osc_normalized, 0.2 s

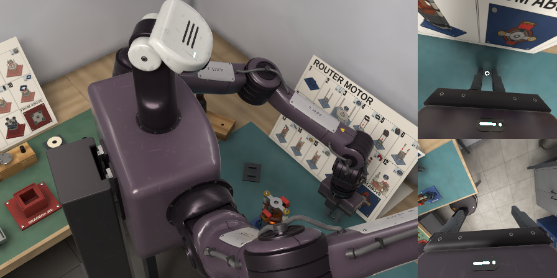R 368 -492 458, 0 0 -100, 0 -100 0, 110. L 525 -23 13, 0 0 -100, 34 -94 0, 20. Base. Camera -113 -636 1269, 25 61 -75, 92 -39 0

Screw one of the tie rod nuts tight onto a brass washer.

[0.000, 0.000, 0.000, 0.000, 0.000, 0.000, -1.00, 0.000, 0.000, 0.000, 0.000, 0.000, 0.000, 1.00, 0.000, 0.000, 0.000]
